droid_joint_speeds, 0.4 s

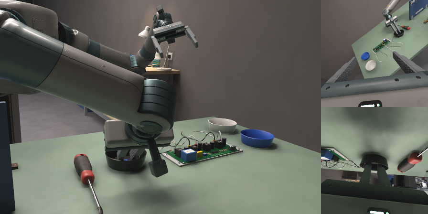R joints 99 70 -121 90 -35 77 -108, 482 -379 26, -28 72 -64, -93 -36 0, 19. L joints 61 40 -31 116 -87 72 -28, 603 85 278, 29 -84 -47, -94 -15 -31, 128. Torso joints 643. Camera 579 -981 286, -3 97 -22, 100 4 4

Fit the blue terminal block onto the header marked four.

[-0.04, 0.00, 0.03, 0.00, -0.01, -0.01, 0.00, 0.85, 0.00, 0.00, 0.00, 0.00, 0.00, 0.00, 0.00, 0.00, 0.000]
